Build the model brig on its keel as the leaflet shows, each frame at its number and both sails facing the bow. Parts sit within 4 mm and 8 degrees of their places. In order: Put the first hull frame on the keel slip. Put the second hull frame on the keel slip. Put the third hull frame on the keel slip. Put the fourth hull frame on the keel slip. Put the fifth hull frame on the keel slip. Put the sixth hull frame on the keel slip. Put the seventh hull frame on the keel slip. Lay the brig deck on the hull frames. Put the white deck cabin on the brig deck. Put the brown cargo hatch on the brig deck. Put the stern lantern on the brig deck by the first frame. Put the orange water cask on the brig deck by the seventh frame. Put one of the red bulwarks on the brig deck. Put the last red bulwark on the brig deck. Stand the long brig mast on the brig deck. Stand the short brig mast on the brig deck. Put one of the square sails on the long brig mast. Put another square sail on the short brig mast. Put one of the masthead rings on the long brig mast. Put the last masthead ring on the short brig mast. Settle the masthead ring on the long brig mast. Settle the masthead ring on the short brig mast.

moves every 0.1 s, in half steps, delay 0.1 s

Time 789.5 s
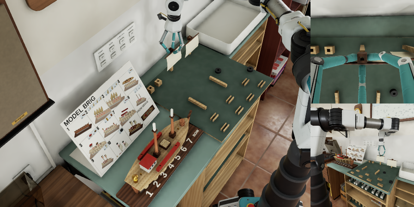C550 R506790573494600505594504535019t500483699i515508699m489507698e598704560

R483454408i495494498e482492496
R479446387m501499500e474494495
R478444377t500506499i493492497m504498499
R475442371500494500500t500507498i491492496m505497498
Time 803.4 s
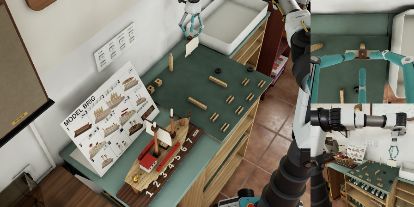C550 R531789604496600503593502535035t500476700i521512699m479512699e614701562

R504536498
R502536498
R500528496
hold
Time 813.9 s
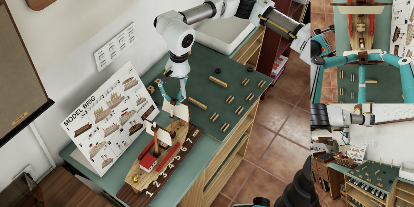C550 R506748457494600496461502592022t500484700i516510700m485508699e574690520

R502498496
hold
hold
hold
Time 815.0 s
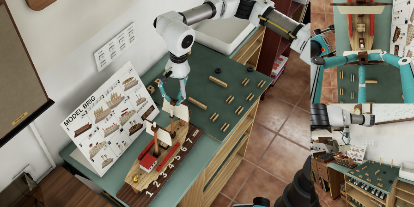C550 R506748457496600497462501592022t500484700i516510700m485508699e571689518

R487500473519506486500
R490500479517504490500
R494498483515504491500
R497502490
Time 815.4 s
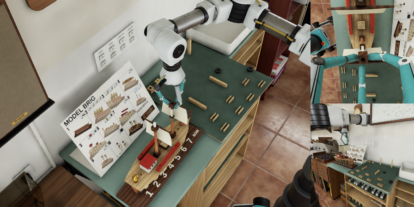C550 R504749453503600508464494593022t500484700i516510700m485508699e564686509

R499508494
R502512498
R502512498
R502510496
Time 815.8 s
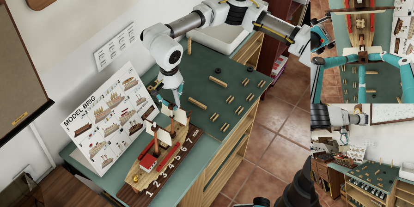C550 R504750453505599511464492593022t500484700i516510700m485508699e562686508

R502510496
R502512496
R502514496
R502520496
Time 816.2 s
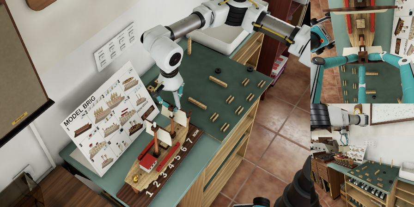C550 R504752453505599511464492593022t500484700i516510700m485508699e562688508

R502526496
R502532498
R502534498
R502532498
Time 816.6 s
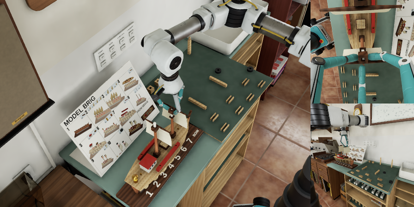C550 R504756453505599511464492593022t500484700i516510700m485508699e562690508

R500528496
R500518496
R502512498
hold
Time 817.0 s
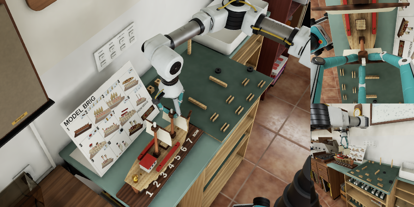C550 R504762453505599511464492593022t500484700i516510700m485508699e562692509

R502502498
hold
hold
hold
Rt500500499
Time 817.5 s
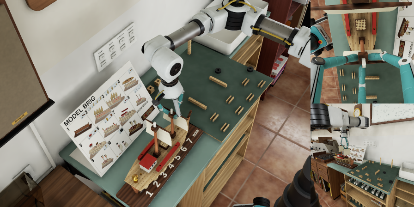C550 R504762453505599511464492593022t500484699i516510700m485508699e562693509

Rt500500499i500499500
R502496496t500499500i501500500
Rt500499501i501501500m499501500
Rt500498501i502501500m498501500
Rt500497500i503502500m497502500
Rt500492500i506503500m493504500
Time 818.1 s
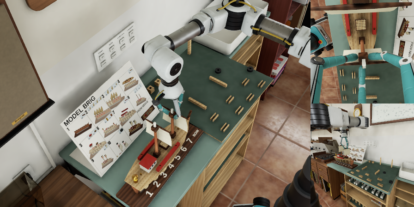C550 R504762453505599511464492593027t500481700i519512700m484509699e562693509

Ri503501500m495503501
hold
Rm499501500
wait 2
R502474498
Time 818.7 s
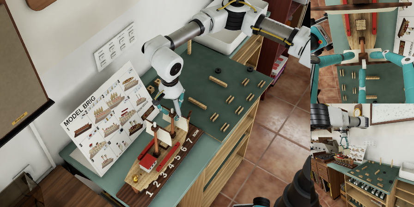C550 R504762453505599511464492593038t500475700i522513700m478513699e562693509

R502452498
R502434498e504462498
R502434496e504464498
R502448500
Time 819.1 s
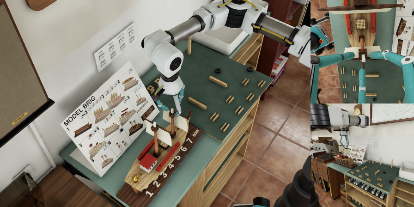C550 R504754453505599511464492593038t500475700i522513700m478513699e563688508

R506466505t500498499i502501499m498501500
R514482521t500496499i504502499m496502500
R524492543t500496500
R539504570i502501500
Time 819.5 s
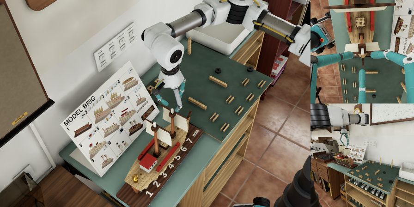C550 R505750455505599511464492593044t500472699i524514699m475514699e563686509

R551518591498500502500
R560534604
R564546609498502502500
R564554607498502500500
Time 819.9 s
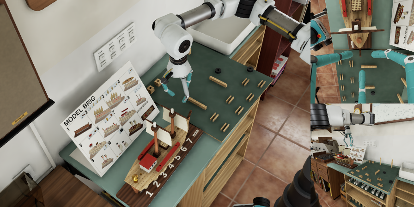C550 R513753470504599510464492593047t500470700i525515699m474515699e574688520

R564560605498502500500
R564566603498502500500
R564568603498502502500
R562570603498502502500
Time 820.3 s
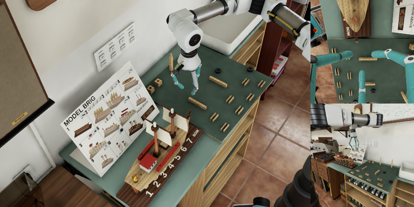C550 R523764487504600508466494594047t500470700i525515699m474515699e589694532

R562570603496502502500e610524547
R560570602
R560568604498502502500
R558566606498502502500
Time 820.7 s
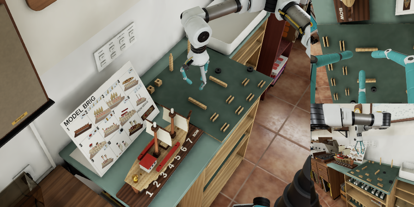C550 R532776505503600506467495594047t500470700i525515699m474515699e607699541

R558566608498502502500
R555562610498502502500
R555562612498502502500
R555560612498502502500
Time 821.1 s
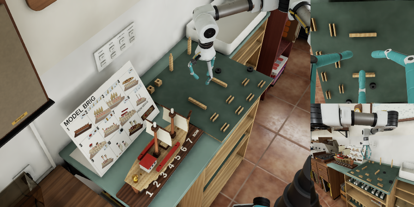C550 R542788525502600504468497595047t500470700i525515699m474515699e626703545

R557562612498502502500
R557562610498502502500
R557564610498502502500
R558564608
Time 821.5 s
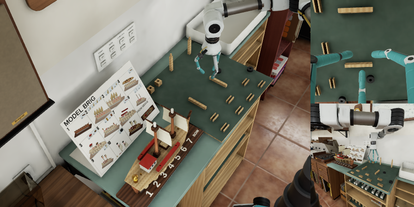C550 R550797541502600502469498595047t500470700i525515699m474515699e635704546

R560566606498500502500
R558564600
R555562594500502504500
R547552577500502502500
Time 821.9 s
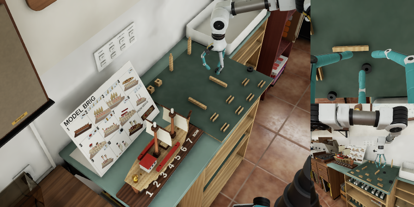C550 R560810561501600500469500595047t500470700i525515699m474515699e643706545

R538540560
R523522534
R513508515
R504500502
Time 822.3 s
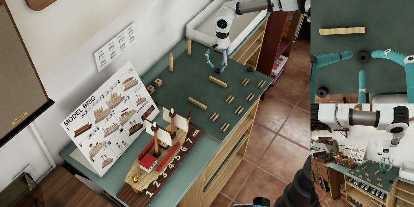C550 R565815569500600500470500595047t500470700i525515699m474515699e644706545

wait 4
R500496496
R498496496
hold
hold
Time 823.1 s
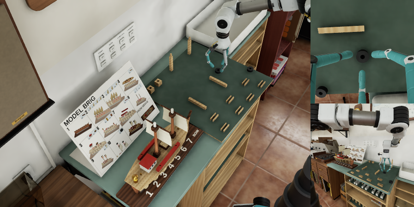C550 R565815569500600500470500595047t500470700i525515699m474515699e644706545

hold
R502504498500500502500
R502514498
R504524498
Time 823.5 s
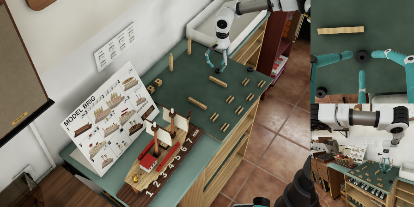C550 R565816569500600500470500595047t500470700i525515699m474515699e644706545

R502530498
R502526498
R502520496
R502510496
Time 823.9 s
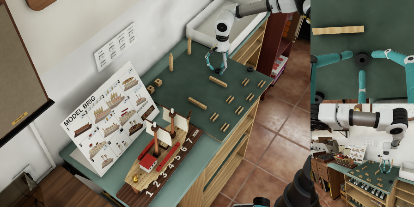C550 R565821569500600500470500595047t500470700i525515699m474515699e642708545

R502504496
hold
Rt500503500i498499500m502499500
Rt500505500i493496500m507496500
Rt500505500i496498500m504498500
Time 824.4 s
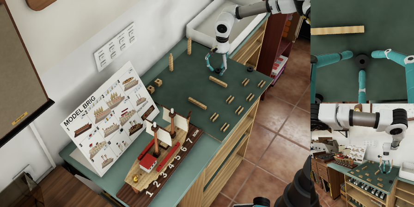C550 R565822569500600500470500595046t500471700i525515699m475515699e642708545

Rt500505500i496498500m504498500
Rt500505500i497498500m504498500
Rt500504499i495497499m506497499
Rt500512496i484491495m516490495
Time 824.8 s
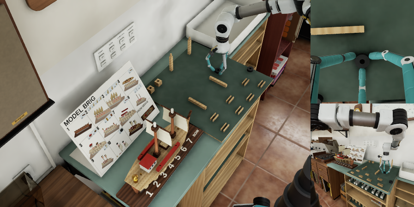C550 R565822569500600500470500595030t500479700i519511699m481511699e642708545

Rt500518494i478487491m522487491
Rt500516495i480488492m520488492
R500492496t500514496i482489493m520489493
R500486496t500513496m519490493
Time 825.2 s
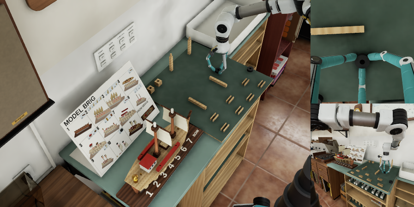C550 R565822569500600500470500595026t500481698i516510698m483509699e642708545

R502478496i483489494m518490493
R502472498
R502468498t500512496
R500468498
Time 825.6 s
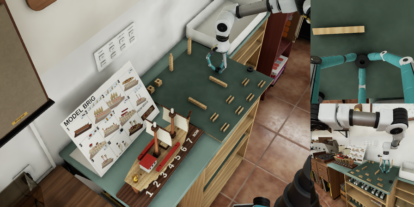C550 R565820569500600500470500595026t500481698i517510699m483510699e643707545

hold
R500486496
hold
Rt500514496i482489493m519490493
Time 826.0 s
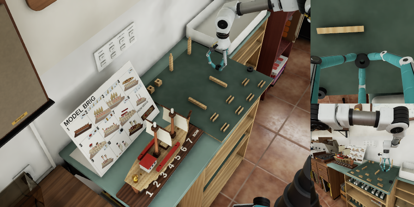C550 R565816569500600500470500595026t500481698i517510699m483509699e644706545

hold
hold
R492486477
R480472456
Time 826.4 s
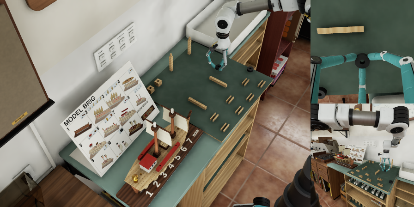C550 R565816569500600500470500595026t500481698i517510699m484510699e644706545

R463454426e488490503
R453442409t500512496
R444434394
R443432390
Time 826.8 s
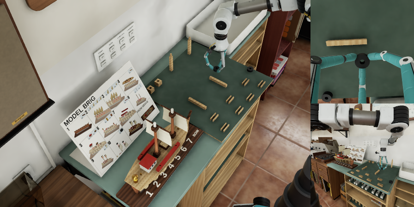C550 R560810560499600500470500595026t500481698i517510699m484510699e643705545

R441430388
R441428388t500514496i480488492m520488492
R439426387
R441428388e438492498
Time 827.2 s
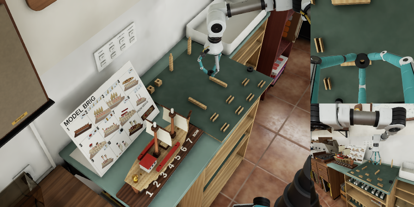C550 R549798540499600500470499595026t500481698i517510699m483509699e635704546

R441428390e432488495
R441428390500500500500m520489492e426486493
R441428388e425486491
R439428387e417486486
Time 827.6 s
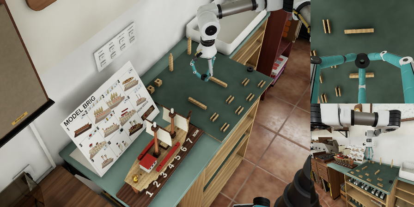C550 R540788524499600500470499595026t500481698i517510699m483509699e626703545

R441428386e417484484
R441430386e410482477
R443430384
R443430384500500502500
